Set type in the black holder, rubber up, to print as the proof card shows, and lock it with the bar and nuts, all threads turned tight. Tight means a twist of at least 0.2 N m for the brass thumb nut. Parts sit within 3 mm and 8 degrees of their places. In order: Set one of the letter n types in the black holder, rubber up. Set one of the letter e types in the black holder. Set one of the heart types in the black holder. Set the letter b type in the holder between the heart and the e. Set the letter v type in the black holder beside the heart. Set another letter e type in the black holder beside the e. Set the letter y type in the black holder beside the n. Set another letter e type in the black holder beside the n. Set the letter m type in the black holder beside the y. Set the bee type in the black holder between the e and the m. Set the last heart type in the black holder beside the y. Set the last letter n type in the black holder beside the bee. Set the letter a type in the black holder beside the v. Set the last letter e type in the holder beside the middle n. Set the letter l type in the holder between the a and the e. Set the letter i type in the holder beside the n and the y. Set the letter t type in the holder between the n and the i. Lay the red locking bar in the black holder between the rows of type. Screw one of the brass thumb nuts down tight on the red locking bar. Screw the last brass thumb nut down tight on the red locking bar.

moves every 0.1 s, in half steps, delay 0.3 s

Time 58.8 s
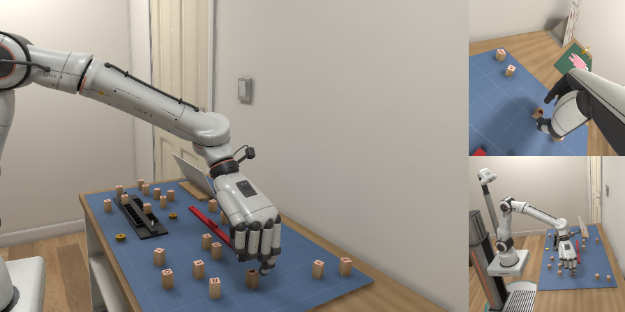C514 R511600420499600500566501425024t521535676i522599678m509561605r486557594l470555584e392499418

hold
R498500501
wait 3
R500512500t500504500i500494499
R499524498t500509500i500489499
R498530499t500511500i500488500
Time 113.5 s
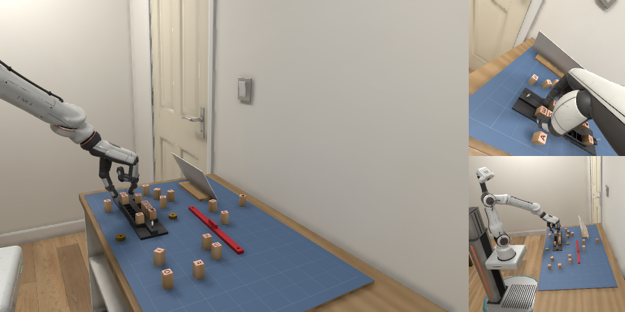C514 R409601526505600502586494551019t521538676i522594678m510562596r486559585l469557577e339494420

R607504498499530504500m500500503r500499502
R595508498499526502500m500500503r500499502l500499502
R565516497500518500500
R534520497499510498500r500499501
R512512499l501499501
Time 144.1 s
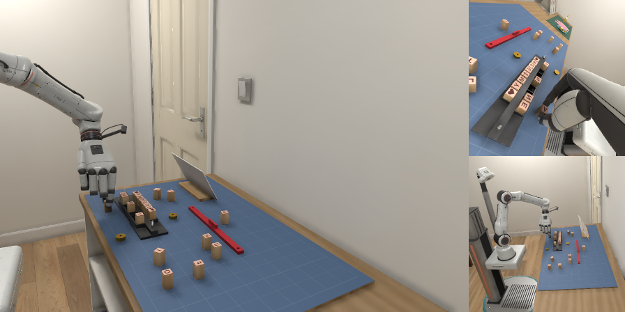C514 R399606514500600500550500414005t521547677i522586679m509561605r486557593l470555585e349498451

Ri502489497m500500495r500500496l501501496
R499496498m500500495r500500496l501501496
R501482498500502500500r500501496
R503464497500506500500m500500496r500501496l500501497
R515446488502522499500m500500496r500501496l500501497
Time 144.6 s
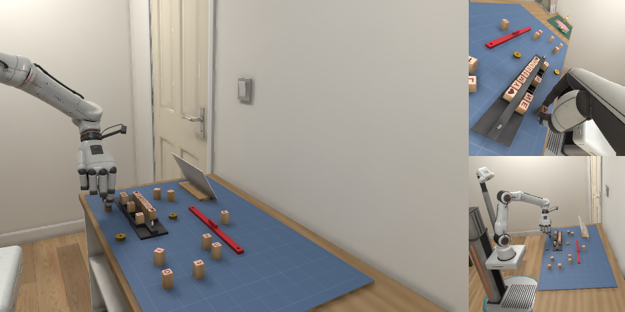C514 R399606514500600500550500414004t521547676i523583678m509561600r486557589l470556581e349498451

R531440475502544499500
R546456463501568502500m500500496r499501496l500501497
R555476456501584502500
R560492455501588502500m500501497r499502498l500501498
R560498453501590502500
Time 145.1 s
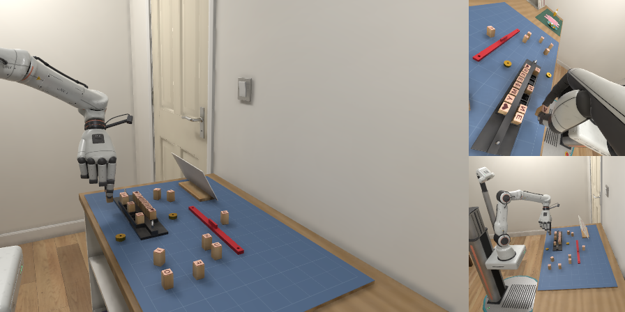C514 R402595511500600501534501406004t522547676i523583678m509561594r486558583l470558575e351498449

R561500451500590500500m500502498r500502499l500501499
R557500452500586500500
R551500458502578499500
R544500463502566499500
R530504473502546499500
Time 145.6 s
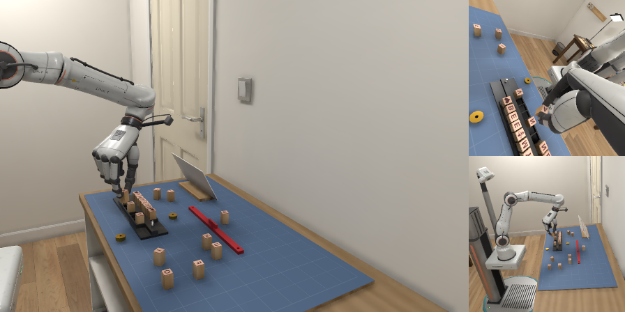C514 R418592499501600502453502412004t522547676i523583678m509563590r486560580l469559573e365502453

R518508483499530498500
R506506492499514498500
hold
hold
hold
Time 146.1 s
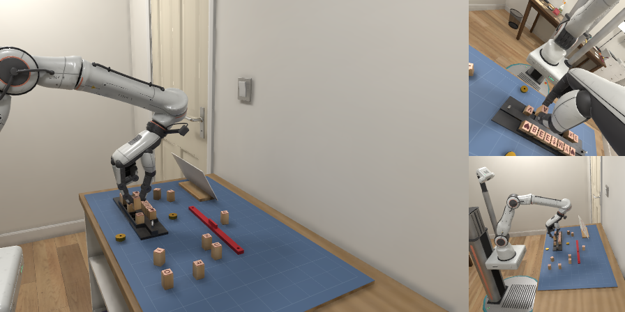C514 R429593491502600502414502449005t522547676i523583678m509564589r486560580l469560572e375505450

hold
hold
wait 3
R500512500497500505500
R502524501496500509500
R502532499498500507500
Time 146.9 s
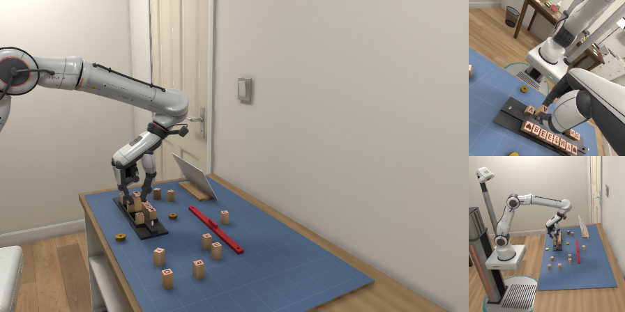C514 R429594491502600502413503451005t522547676i523583678m509564589r486560580l469560572e375505449

R499532498
R497524497501500498500
R495514497505500495500
R495508495506500492500
R494506493506500490500
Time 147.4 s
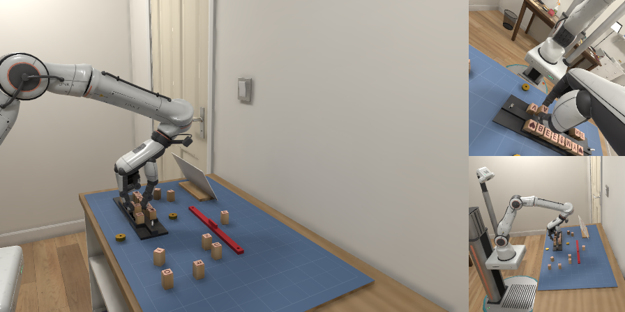C514 R429600491497600500413498451005t522547676i523583678m509564589r486560580l469560572e379508452

R497502495504500493500
hold
hold
Rt502508498i501491497
R499500498t500503499i500497499
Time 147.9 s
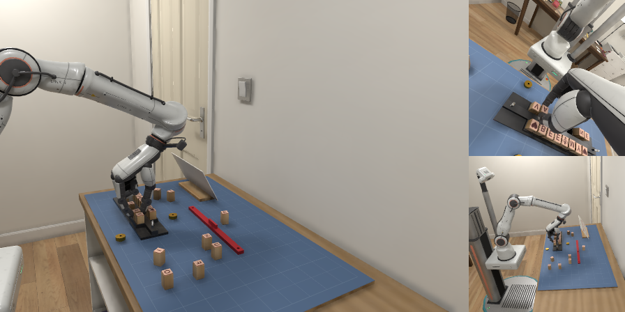C514 R428604491504600503413505451005t522547676i523583678m509564589r486560580l469560572e375505450

Rt500499500i500501500
Rt500499500i500501500
Rt500498500i500502500
Rt500498500i500502500
Rt500497500i500503500
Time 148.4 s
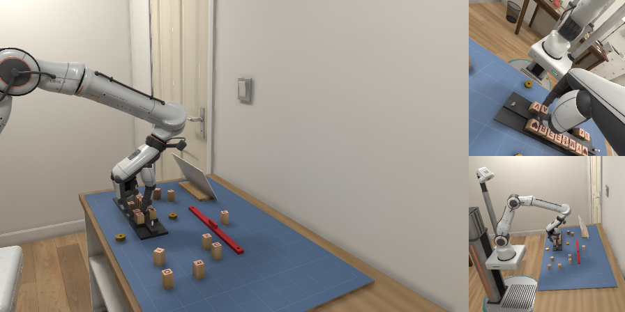C514 R429604491504600504413505451007t522546676i523584678m509564589r486560580l469560572e375505450

R499488498t500495500i499505500m500500502r500499501l500499501
R500468500t500489500i499511499m500499507r500500505l501497504
R523460502500484500500m500499505r500498505l502496506
R561468504500462500500i499507500m500499510r500498510l501498507
R593482508499444502500t500499500m499501506
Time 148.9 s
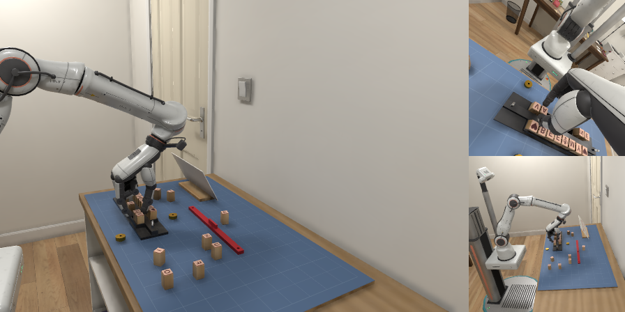C514 R429603491504600504413505451012t521543676i523588678m509564589r486560580l469559573e375505450

R609494512496434501500m499502506r500499506l500500503
R618502514496428499500m500500503r500500503l500500502
R620502514495426497500m500500503r500500503l500500502
R621500513497426497500l501500503
R623498513497424497500m500500503l501500502
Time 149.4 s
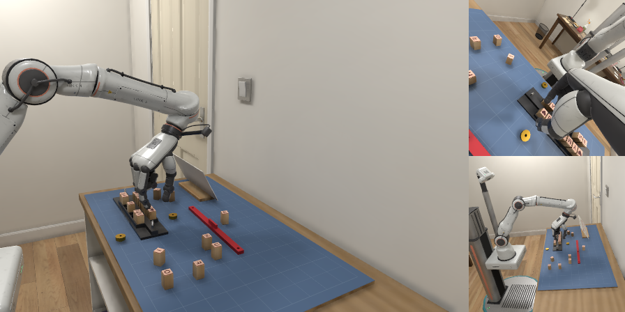C514 R447596493501600505438504422026t521534676i521599678m509563600r486557591l469556581e383512456

R620500514497426495500l501500502
R613502513498432494500m500499502
R590510511500444494500
R559520505500464494500
R530518502500480494500
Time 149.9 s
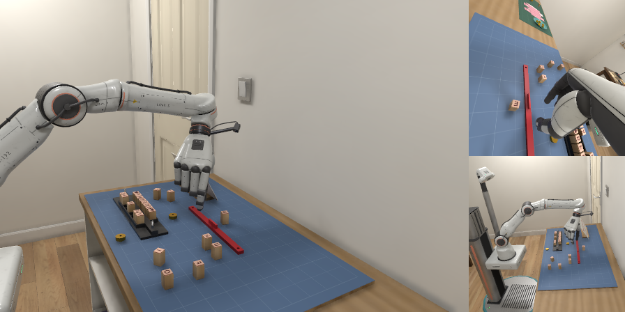C514 R479596497497600501503501400025t521534676i521599678m509562604r486557594l470556584e394525465

R511510501
hold
hold
hold
R499512498t500504501i500494500
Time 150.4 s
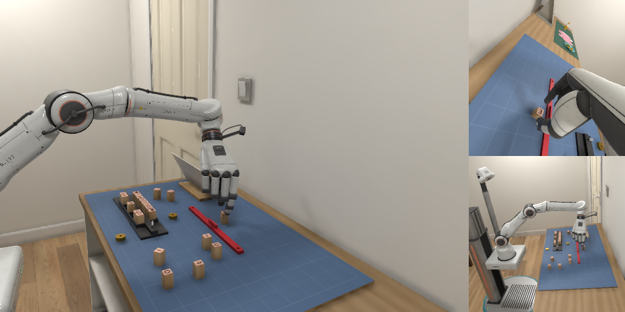C514 R494600498499600500533500406025t521534676i521599678m509562605r486557594l470556585e397528465

R499522498t500510501i501488500
R499526498t500511500i501487500
R499522498501500498500t500513500i501487500
R497514497t500507500i500494500
Rt500500499i500498500
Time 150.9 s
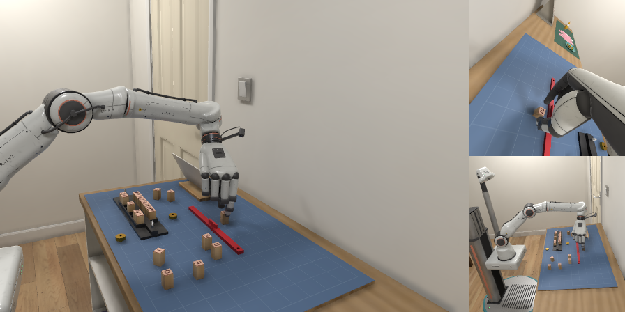C514 R494603498500600500533500406019t521538677i522594679m509562605r486557594l470556585e397528465

Rt500503498i501494498m500500499r500500499l500500499
Rt501508497i502489496m500500496r500500496l500500496
R499498498t501513496i502487495m500499495l501500496
Rm500500495r500500496l501501496
R499494498i501489497m500500495r500500496l501501496
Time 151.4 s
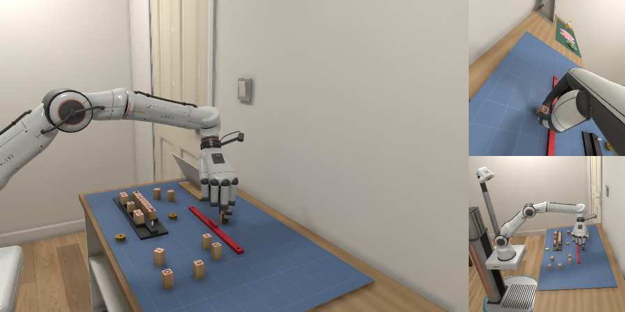C514 R494606498501600500533500406006t521546677i522584679m509562605r486557594l470556585e396527465

R499480498m500500496r500500496
R493462498500496500500m500500496r500500496l500501497
R471448499500480500500i502488496m500500496r499501496l500501497
R449442501500464500500
R432454500500454500500m500500496r499501496l500501497
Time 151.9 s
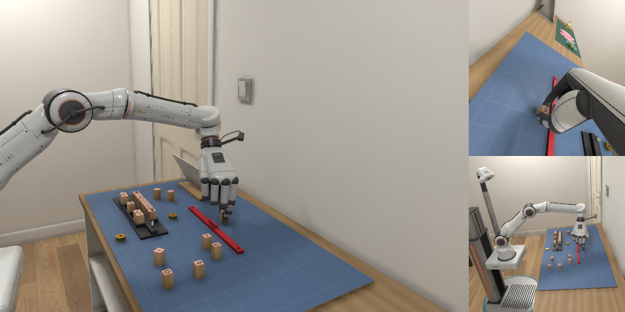C514 R494605498501600500533500406004t521547676i522583678m509562598r486557587l470557578e396527465

R425472499500448500500m500500496l500501497
R419484501500444500500
R411490501500440500500m500501497r500502498
R405496500500434500500
R401498501500430500500
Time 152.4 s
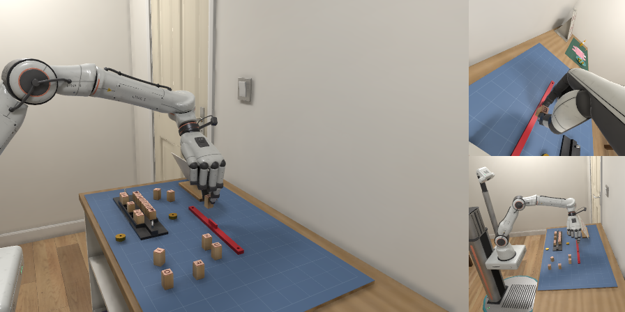C514 R480593499501600500563500423005t521547676i522582678m509562592r486558582l469559574e378508455

R395498501501426502500m500501499r500502499
R390498500501424502500
R386498501501422502500
R390498500502424501500
R405498500502432501500
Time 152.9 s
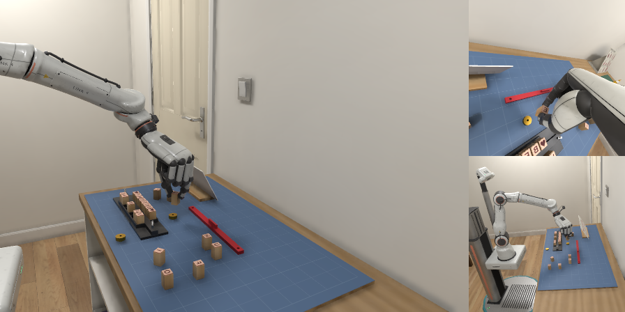C514 R454592500501600500597499477005t521547676i523582678m509564589r486560580l469559573e351495434

R430502500501448502500
R452508500501464504500
R475508500502482506500
R492504500501494504500
hold
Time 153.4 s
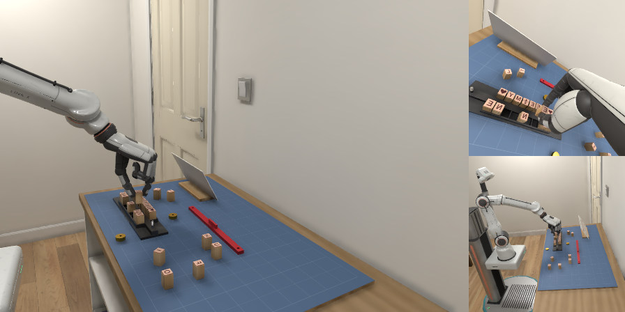C514 R427593501503600500591497541006t521547676i523583678m509564589r486561580l469559572e330495413

hold
hold
hold
hold
hold
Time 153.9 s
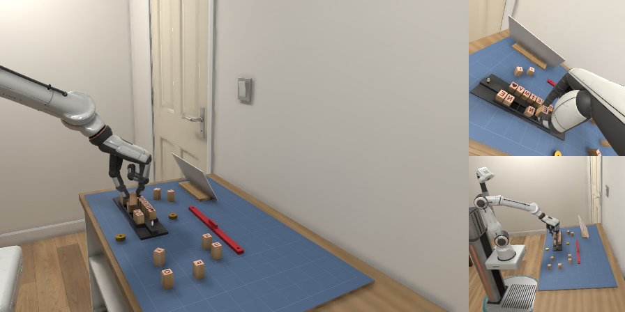C514 R424594501501600500587499549006t521547676i522583678m509564589r486561580l469559572e328495411

hold
R499514498503498497500
R498528499504498493500
R497534497
R498530499
R499524498501500498500
R497516497504500493500
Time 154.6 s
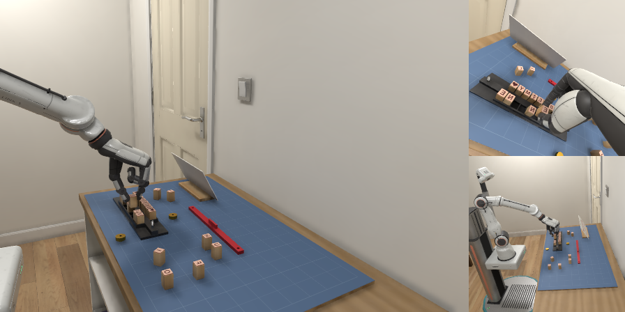C514 R424597501503600502587496549006t521547676i522583678m509564589r486561580l469559572e328495411

R497510495506502490500
R495506495506500490500
R495502497505500495500
R498500499
hold
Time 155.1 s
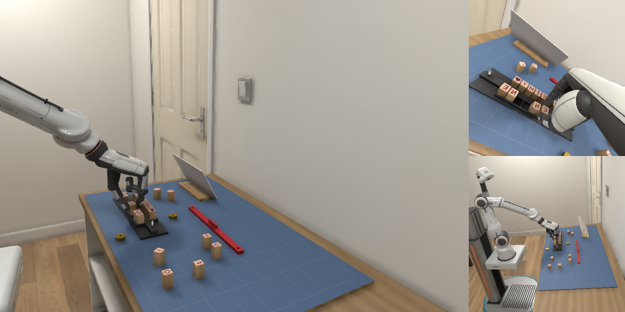C514 R423603501508600504587490548006t521547676i522583678m509564589r486561580l469559572e329495411

hold
Rt502509498i502491497
R502502499t501503499i501497499
Rt500499500i500501500
Ri499501500
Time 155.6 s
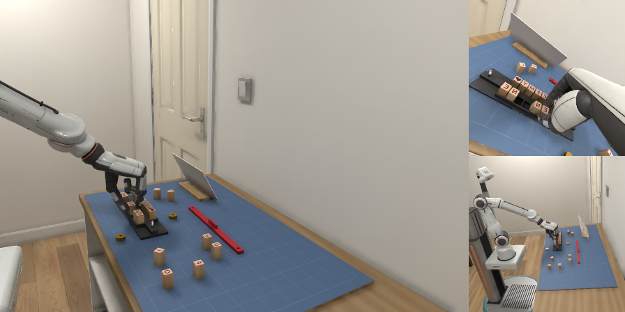C514 R423604501511599507587487548006t521547676i523583678m509564589r486561580l469559572e328495410

R499498498t500498500i499502500
Rt500498500i499502500
Rt500497500i500503500
R500488500t500496500i499506500m500499502r500499502l500499502
R501468502500498500500t500490500i499512499m500500503r500500505l501497504
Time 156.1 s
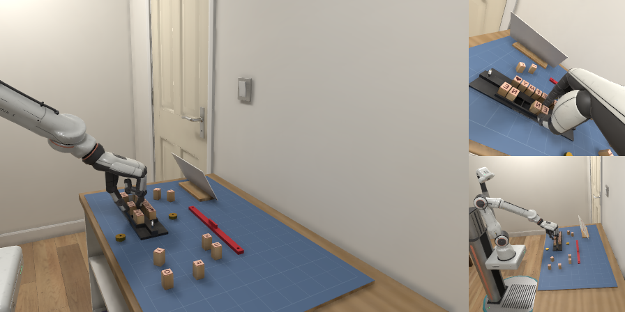C514 R423604501511599506587487548009t521544676i522585678m509564589r486561580l469559572e328495410

R504460515498492501500t500492500m500498510r500498505l501497508
R510470537499480502500t500495500i500507500m500499506r500497509l501499505
R513484550497474505500m499499510l500500503
R515492556497472505500m499500508r499501505l500500502
R513496558499470504500r500500503l500500502
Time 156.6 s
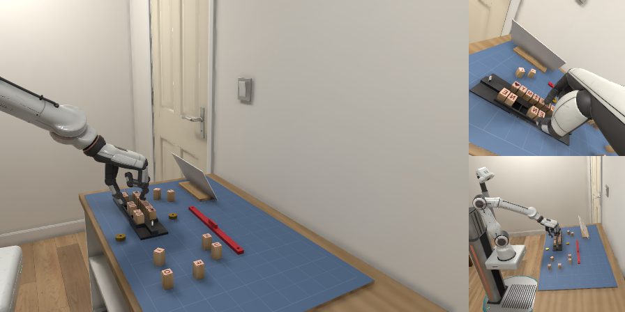C514 R424598504510599506584488552024t521535676i521597678m510562595r486560585l469556578e327496409

R515498558499470504500r500500503l501500502
R517498564499468504500m500500502r500499502l501500502
R517500572499464504500r500499502l501500502
R520502582497458505500l500500502
R522504591495452505500
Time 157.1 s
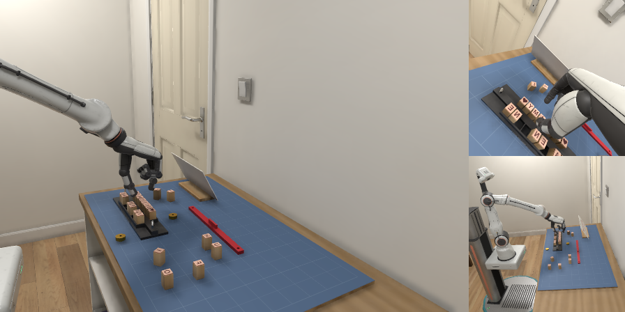C514 R427596519505600504567494574025t521534676i522599678m509562604r486558593l469556582e337494420

R518510584497458503500l500499501
R512520559501472502500
R505520528502486501500
R502510508
hold
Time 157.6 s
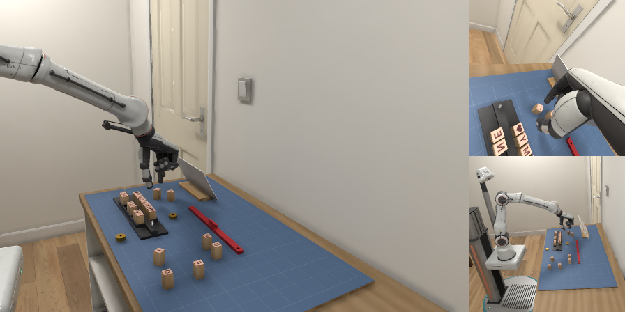C514 R433598541500600499534500594024t521535676i522599678m509562605r486557594l469555584e356496439

R499500496502500499500
hold
R499498498
hold
hold
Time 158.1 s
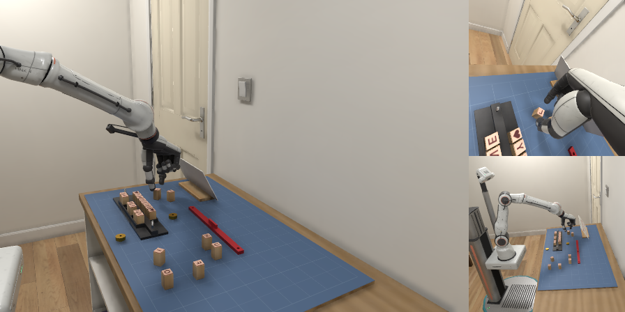C514 R433600543500600500530500595024t521535676i522599678m509562605r486557594l469555584e360498442

R498496499
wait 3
R499510496t500504501i499494500
R499520496t500510501i500489500
R499526498t500511500i500487500
R499524498t500513500i501487500
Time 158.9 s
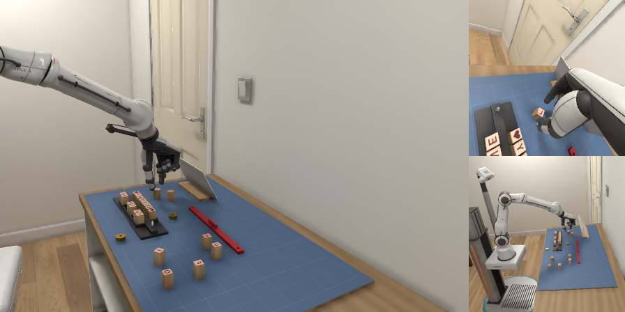C514 R433600544500600501530499595024t521535676i522599678m509562605r486557594l469555584e360498442

R499514496t500505500i500494500
Rt501500500
Rt501503498i501494498m500500499r500500499
Rt501508497i502490497m500500496r500500496l501501497
Rt501513496i502487496m500499495l502501496
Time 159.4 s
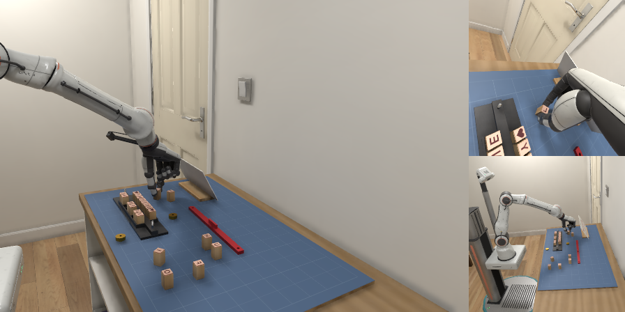C514 R433606543500600500530500595006t521547677i522585679m509562606r486557594l469555584e362498444

Rm500500495r500500496
R499494498t501513497i502488496m500500495r500500496l501501496
R499478498m500500496r500500496
R498460492500502500500m500500496r500500496l500501497
R495444464500514500500m500500496r500501496l500501497
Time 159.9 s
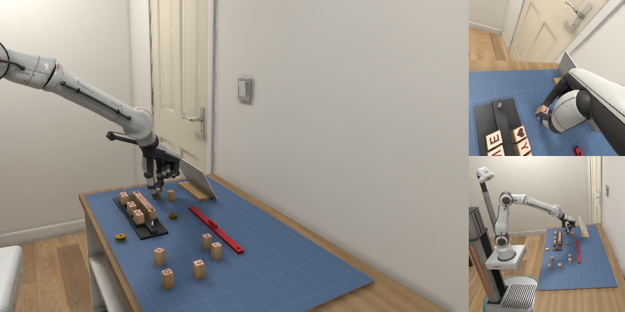C514 R433606543500600500530500595004t521547676i522583678m509562600r486557590l471556580e362498444

R492440430500530500500
R487454404500542500500m500500496r500501496l500501497
R486474392499546498500m500500496r499501496l500501497
R486490392499546498500
R486496394498546499500m500501497r499502498l500501498
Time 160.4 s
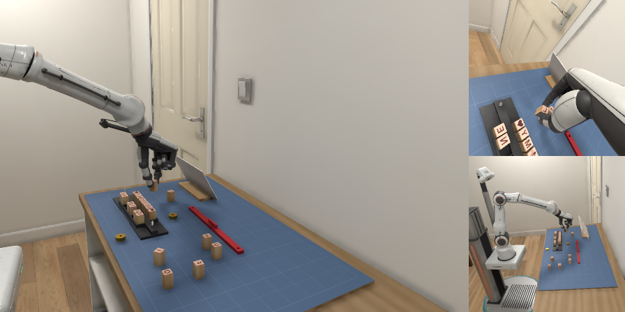C514 R432594533500600501545499589004t521547677i523583678m509562595r486557584l470558576e354495436

R487498396496546499500
R488500402496544499500
R493506425496532501500m500501499r500502499
R495512452496520501500
R498510476496510499500
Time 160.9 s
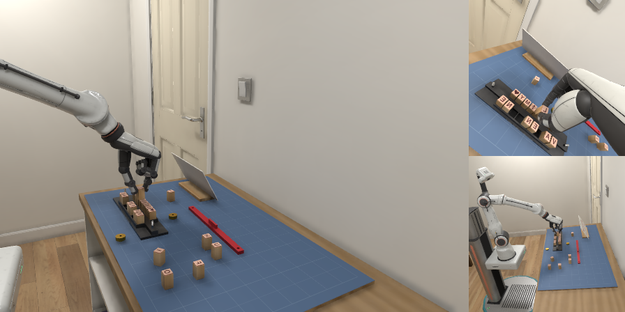C514 R428592505502600503579497561005t521547677i523583678m509563590r486559580l469559572e332494416

hold
hold
hold
R499500498498500501500
R499502498
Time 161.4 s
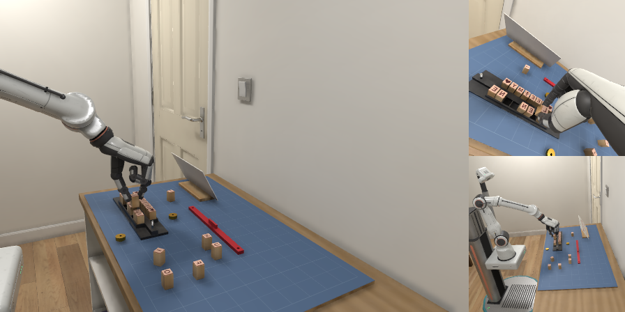C514 R427593496502600502587497550005t521547677i523583678m509564589r486561579l469559572e325496411

R500516500498500501500
R500530500
R499534498
R499530498
R499522498503502497500
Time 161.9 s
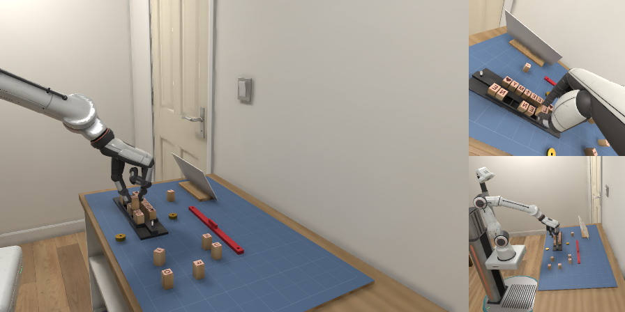C514 R427596496502600500587499550005t521547677i523583678m509564589r486561579l469559572e327495411

R497514497504500493500
R497508495506500490500
R495506495506500490500
hold
hold
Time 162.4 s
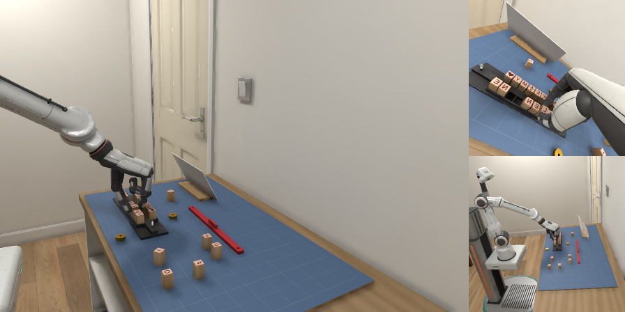C514 R426603496505600502586495550005t521547677i523583678m509564589r486561579l469559572e328495413

hold
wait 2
R500500500
R500502500
hold
hold
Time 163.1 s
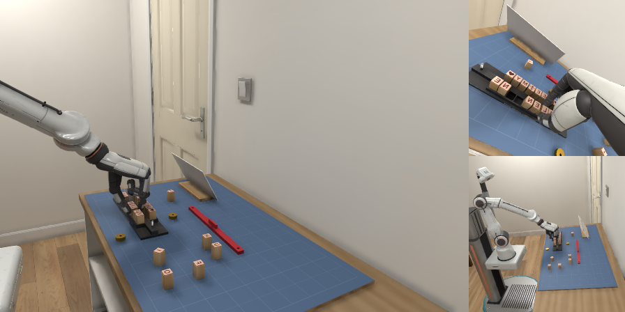C514 R426603496508600504586491550005t521547677i523583678m509564589r486561579l469559572e326495411

R501498498502500499500
hold
R500500500t501506498i500494498
R500502500t499500500i500499500
Rt500499500i500501500
